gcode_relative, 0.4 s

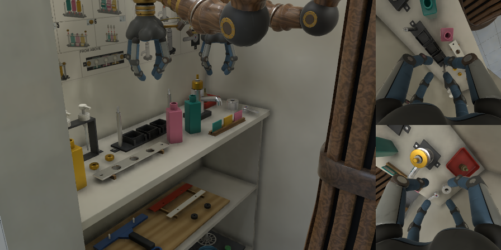R 591 -325 1033, 0 0 -100, -2 -100 0, 71, tips 0 -46 179, 45 0 179, 0 45 178, -46 1 178. L 590 46 1085, 0 0 -100, -98 -21 0, 46, tips 0 32 179, 33 0 179, 0 -33 179, -33 -1 179. Base. Camera -252 820 1354, 61 -70 -37, -75 -66 -1

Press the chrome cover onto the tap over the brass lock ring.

T1 G91 G1 X-8.8 Y-30.9 Z-30.7 A0.0 B0.1 C16.0 S71.2
T2 G91 G1 X0.0 Y0.0 Z0.0 A0.0 B0.0 C0.0 S45.7
